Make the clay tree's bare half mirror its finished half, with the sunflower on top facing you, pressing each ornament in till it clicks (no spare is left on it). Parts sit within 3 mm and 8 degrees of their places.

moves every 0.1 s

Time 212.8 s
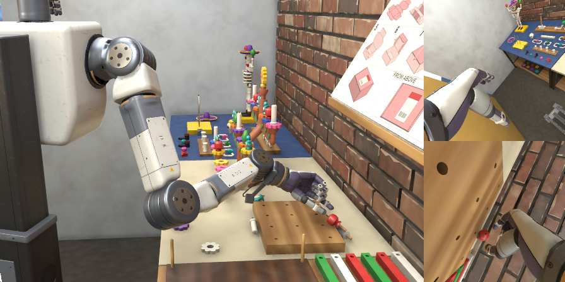C516 R576633544570545445554516582026t515518624i515576626m506544574r490540566l479539559e477605488 L359503673500600500473500404096t515512623i521394624m504394625r487393622l472396602e293502616

R507514495499501499500
R506513496
R505510497
R503506498
hold
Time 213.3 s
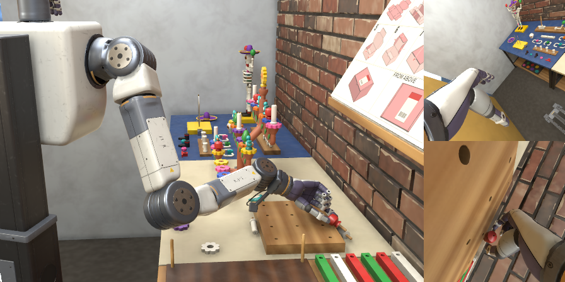C516 R579638543570544444555516582026t515518624i515576626m506544574r490540566l479539559e477605490 L359503674500600500473500404096t515512623i521394624m504394625r487393622l472396602e293502616

R500501499
hold
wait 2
R501500500t500505500i500494499
R501501500
Ri500494500
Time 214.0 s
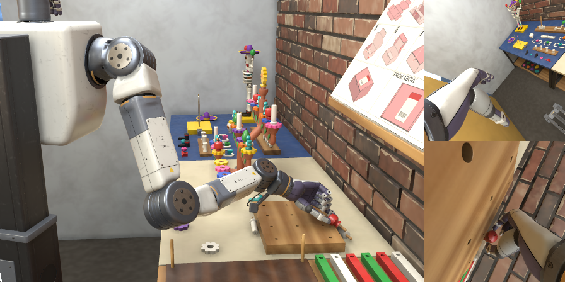C516 R579638542570544444555516582021t515522624i515572625m506543574r490540566l479539559e477605490 L359503673500600500473500404096t515512623i521394624m504394625r487393622l472396602e293502616

Rt500504500i500496500
Ri500496500
Rt500503500i500495500
Rt500501500
Rt500504499i500497499
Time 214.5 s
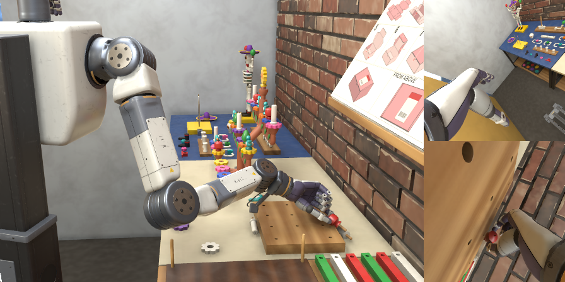C516 R579638542570544444555516582016t515524624i515568626m506543574r490540566l479539559e477605490 L359503673500600500473500404096t515512623i521394624m504394625r487393622l472396602e293502616

R499498501t501511497i501491497m500500497r500500497l500500498
R498495502t501517495i502485495l501500497
R494487503500499502500m500500497r500500497
R491480505500497505500t501516496i502484495m500500497r500500497l501501497
R487472507501494511500m500500497r500500497
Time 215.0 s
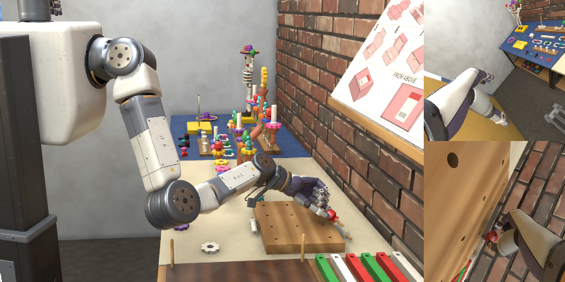C516 R577634544570546446553517583013t515527624i515567625m506544571r490540563l479540556e478604488 L359503674500600500473500404096t515512623i521394624m504394625r487393622l472396602e293502616

R482467509502490516500m500500497l500500498
R476464512503487520500m500500497r500500497l500500498
R469464516503485523500
R463466521503484525500m500500497r500501497l500501498
R458468525504483525500
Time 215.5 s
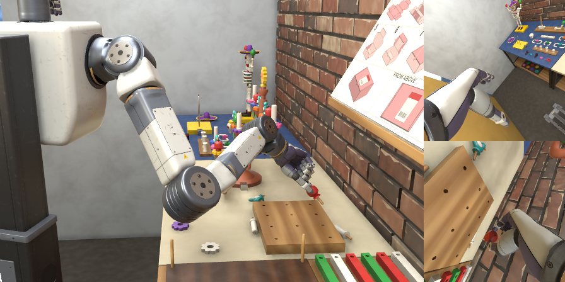C516 R564618551561570462527526593013t515527624i515566625m507544566r490540559l479540553e489593479 L359503673500600500473500404096t515512623i521394624m504394625r487393622l472396602e293502616

R454470529504482524500m500500497r500501498l500501498
R453473531504483523500
R452475534504483522500
R452478537505483522500m500501499r500501499l500501499
R452480540505482521500
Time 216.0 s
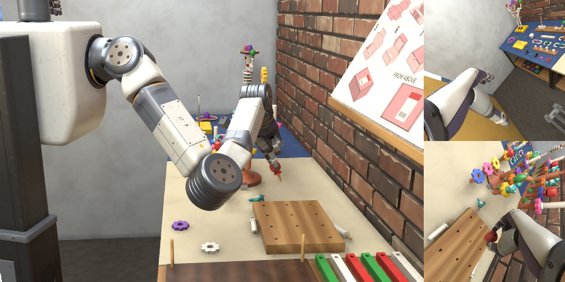C516 R541606568539591483489522597014t515527624i515566625m507544563r490541557l478541551e501588483 L359503673500600500473500404096t515512623i521394624m504394625r487393622l472396602e293502616

R454483542504481521500
R455485545504480521500
R457488546504481520500e521499541
R458490550504483518500e518501546
R461493552503485515500e515502549
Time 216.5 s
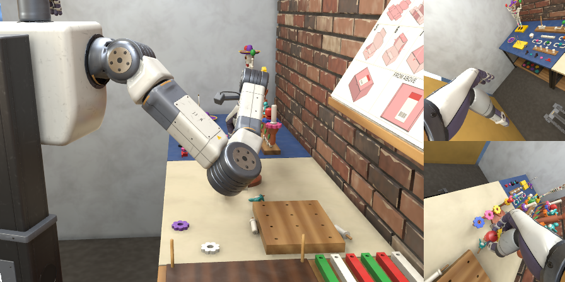C516 R518600590511599497455507589014t515527624i515566625m507545563r490542556l478542551e512587501 L359503673500600500473500404096t515512623i521394624m504394625r487393622l472396602e294502616

R465497556502489511500e511502553
R470501559502494507500e504504556
R478507561
R486512560
R496518553
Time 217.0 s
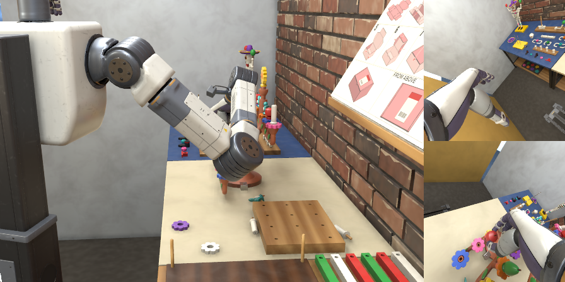C516 R505601615500600500445500583014t515527624i515566625m507545563r490542556l478542551e515589527 L359503674500600500473500404096t515512623i521394624m504394625r487393622l472396602e294502616

R504521543
R508519528
R507513515
R505507506
hold
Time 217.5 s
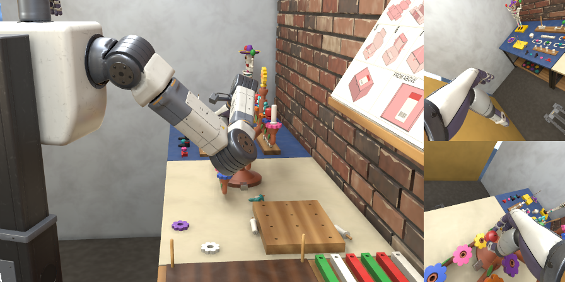C516 R507609630500600500445500583014t515527624i515566625m507545563r490542556l478542551e513589537 L359503674500600500473500404096t515512623i521394624m504394625r487393622l472396602e293502616

R501501501500500500500
hold
hold
hold
hold
R500501500
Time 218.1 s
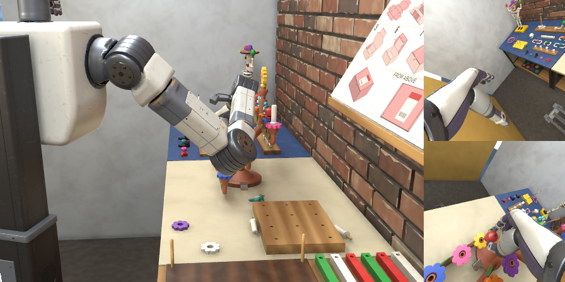C516 R508609630500600500445500583014t515527624i515566625m507545563r490542556l478542551e513589537 L359503673500600500473500404096t515512623i521394624m504394625r487393622l472396602e293502616

R500503501500500499500
R500507501
R499509501499500498500
R499512500
R499512500
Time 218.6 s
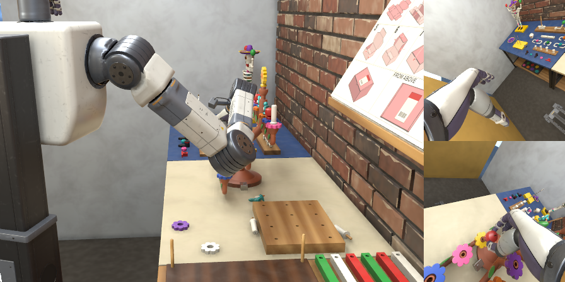C516 R507613631502600499445502583014t515527624i515566625m507545563r490542556l478542551e512590537 L359503674500600500473500404096t515512623i521394624m504394625r487393622l472396602e293502616

R500514500
R500514500
R500513500
R500509501
hold
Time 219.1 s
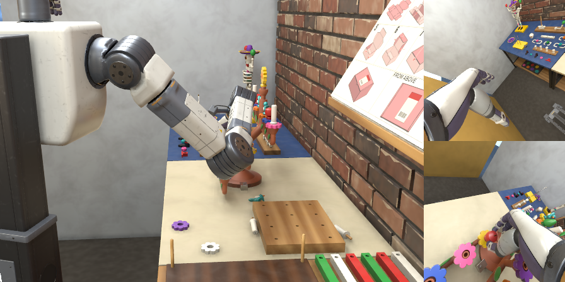C516 R507619631502600499445502584014t515526624i515566625m507545563r490542556l478542551e511592535 L359503673500600500473500404096t515512623i521394624m504394625r487393622l472396602e293502616

hold
hold
hold
Rt502526491i504476491r499501500l501499501
R500502500t504537484i507465484
R500504500t504538483i507465483
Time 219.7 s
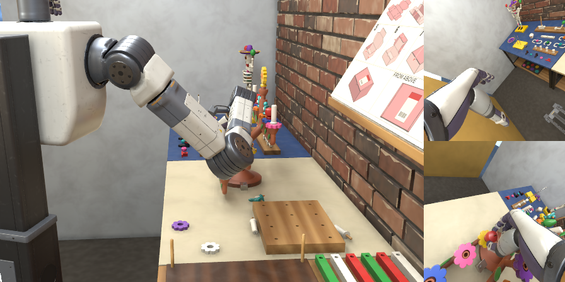C516 R507619631502600499445502584013t515527624i515565624m507545563r490543556l478541551e510592535 L359503673500600500473500404096t515512623i521394624m504394625r487393622l472396602e293502616

R500507501t504539483i507465483
R500510501l500501499
R500513501t504538483
R500515500
R500516501
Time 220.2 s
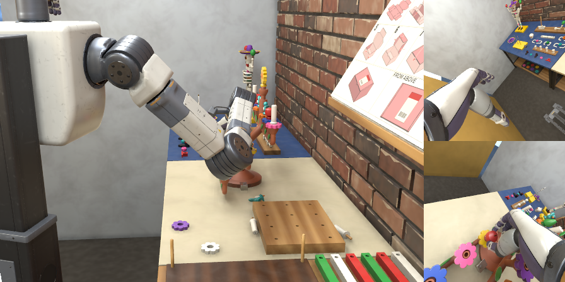C516 R507619630503600501445501584013t515527624i515565624m507545563r489543556l478542551e510592535 L359503673500600500473501404096t515512623i521394624m504394625r487393622l472396602e293502616

hold
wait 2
R501511501
R501507501
R500504501
R500501501
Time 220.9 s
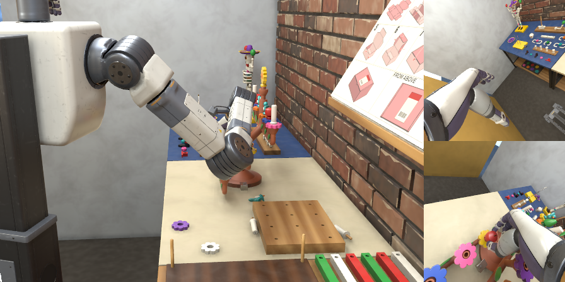C516 R507619631502600500445502584013t515527624i515565624m507545563r489543556l478542551e510592535 L359503673500600500473500404096t515512623i521394624m504394625r487393622l472396602e293503616

R500500501
hold
hold
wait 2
R500499501
R500498501
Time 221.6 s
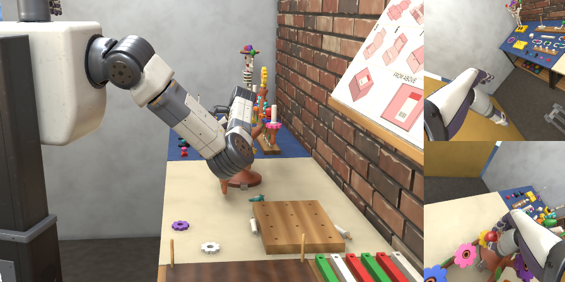C516 R507619630502600499445502584013t515527624i515565624m507545563r489543556l478542551e511592535 L359503673500600500473500404096t515512623i521394624m504394625r487393622l472396602e294502616

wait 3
Rt502521494i503481494
Rt500499500i500499500
Rt500498500i500502500
R500497500t500496500i500504500
R500492499t500492499i500509500m500499503r500499502l500499501
R500487497t500492500i500509501m500500506r500498504l501497503
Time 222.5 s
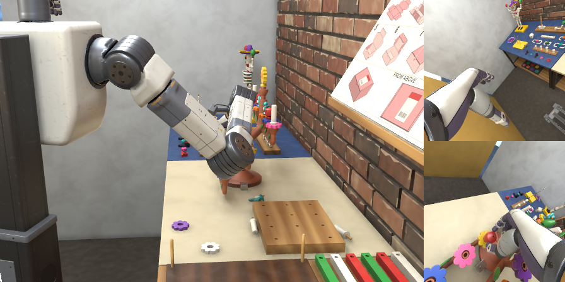C516 R507617631502600499445502583020t515522624i515569625m507544563r490543556l478542551e511591535 L359503674500600500473500404096t515512623i521394624m504394625r487393622l472396602e293502616

R499480490t500496500i500505500m500500506r500499503l501498506e503498496
R498476480i500502500m500500506r500499506l500499503
R499476465m500499505l500500502
R502478451t500501500m500499504r500499505l500500502
R508478443m500500503r500500502
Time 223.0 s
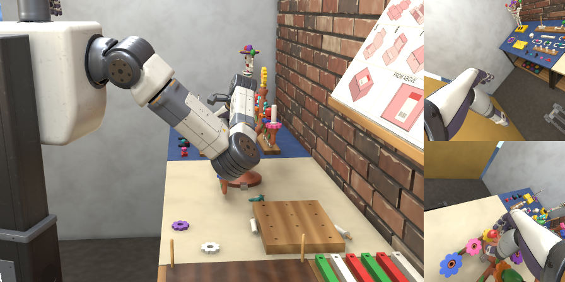C516 R507607618502600500445501584027t515517624i515575625m507543573r490540564l478540556e514589525 L359504674500600500473500404096t515512623i521394624m504394625r487393622l472396602e293502616

R513478440499500501500r500500502e507490448
R518479441498501504500l501500502e502492452
R521482446498503508500
R524486453497506514500
R525491461496510519500l500500501
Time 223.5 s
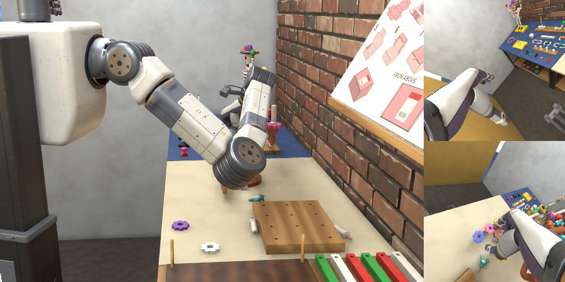C516 R515597591493600498449498586027t515518624i515575625m507544574r490540566l479540559e514586503 L359503673500600500473500404096t515512623i521394624m504394625r487393622l472396602e294503616

R525497470495513523500
R525501475494516524500l500499501
R525505480495518523500
R525508484497520520500
R525512488500523517500
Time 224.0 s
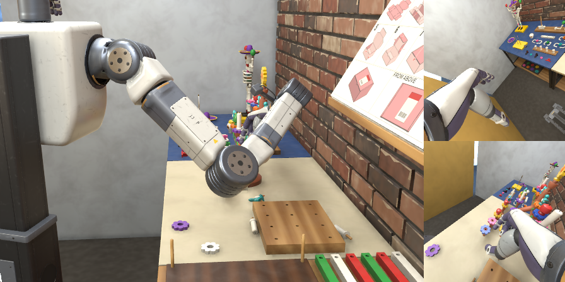C516 R525597579456590500476489597027t515518624i515575625m507544574r490540566l478539560e509589498 L359503674500600500473500404096t515512623i521394624m504394625r487393622l472396602e294503616

R524517492502525514500
R524524498503523511500
R524531505503519508500
R524540515502513504500
R522546523501508501500
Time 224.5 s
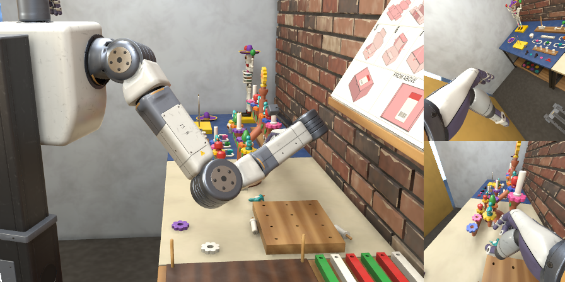C516 R537609580444580521513483598027t515518624i515575625m507544574r490540566l478539560e501596498 L359503673500600500473500404096t515512623i521394624m504394625r487393622l472396602e294503616

R517550529501504500500
R510552531
R500549529
R492541524
R489528515
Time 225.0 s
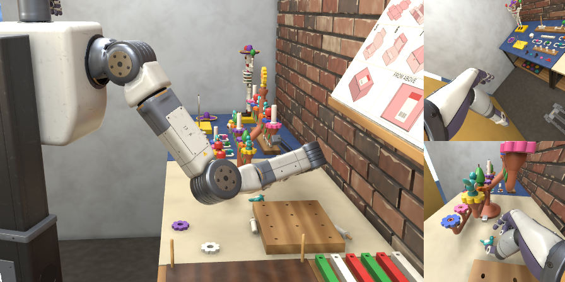C516 R540633594444579524516483597027t515518624i515575625m507544574r490540566l478539560e501600510 L359503674500600500473500404096t515512623i521394624m504394625r487393622l472396602e294502616

R490517508
R494507502
R497503501
R499501500
hold
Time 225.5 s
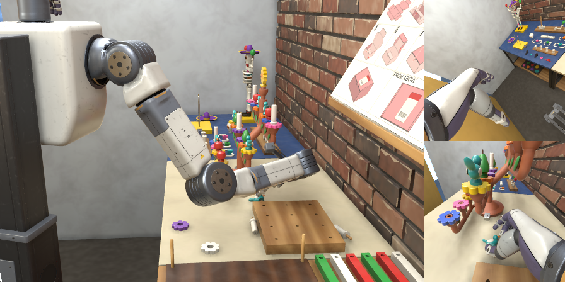C516 R537637596445580524516482597027t515518624i515575625m507544574r490540566l478539560e499601512 L359503673500600500473500404096t515512623i521394624m504394625r487393622l472396602e294503616

hold
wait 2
R499502500t500504500i500496500
R499506500
R497511501t500504500
R496514502t500504500i500497500
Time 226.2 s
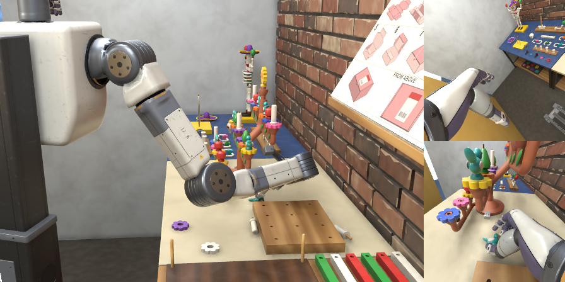C516 R537640596445580524516482597021t515522624i515572625m507544574r490540566l478539560e498602512 L359503673500600500473500404096t515512623i521394624m504394625r487393622l472396602e294503616

R495516502
R496515502t501507499i501492499m500500499l501500499
R497511501t500501500i500499500m499500500l501500500
R498506501t501512497i502488497m500500499r500500499l501501499
R499503500t499498501i499502501m500500501r500500501l500500501
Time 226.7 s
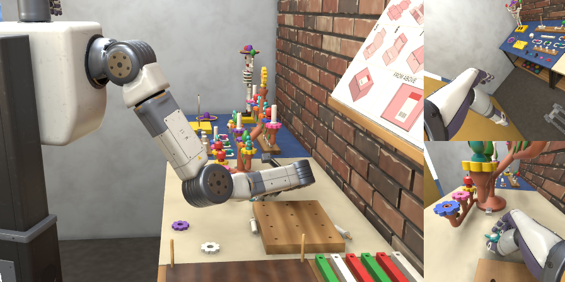C516 R535645597445580524516482597013t516527623i516566624m506544574r490540566l479539559e496603513 L359503674500600500473500404096t515512623i521394624m504394625r487393622l472396602e294503616

Rt501508498i501492498m500500499r500500499l500500499
Rt499494502i498507502m500500501r500500501l500500501
Ri499505501
hold
hold
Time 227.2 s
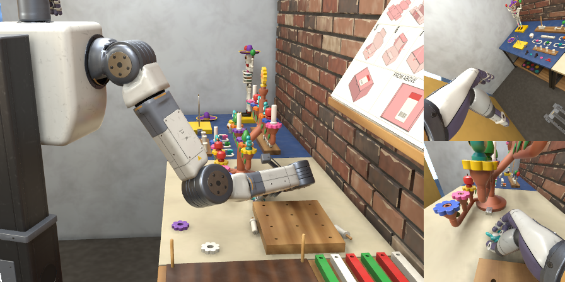C516 R535646597445580524516482597015t515526624i515569625m506544574r490540566l479539560e496603513 L359503673500600500473500404096t515512623i521394624m504394625r487393622l472396602e294503616

R500500500499500501500t500505500i500495500
Rt500506500
Ri500494500
R500501500t500505500i501494500
Rt500504500i501494500
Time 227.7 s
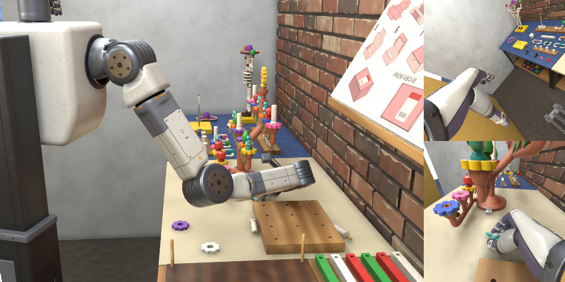C516 R535646597444580523516483597006t515532625i516562626m506544574r490540566l479539560e497603513 L359503673500600500473500404096t515512623i521394624m504394625r487393622l472396602e294503616

Rt500504500i501494500
R500500501500502499500t500503499i500496499r500500499l500500499
R501500501500506499500t500507497i501492497m500500497r500500497l500500498
R501501502500513500500t500509496i501491496l501500497
R502500503500520500500t501511497i502490497m500500497r500500497
